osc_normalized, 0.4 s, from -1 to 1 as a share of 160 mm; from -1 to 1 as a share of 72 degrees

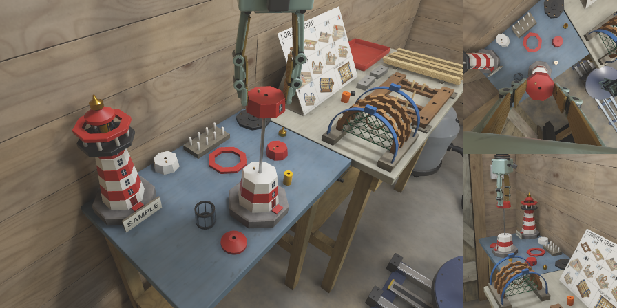R 717 584 341, 0 -1 -100, -70 -71 0, 74. Camera 375 1061 664, 52 -57 -64, -74 -67 0

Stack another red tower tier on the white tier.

[0.001, 0.000, -0.319, 0.000, 0.000, 0.000, 0.38]
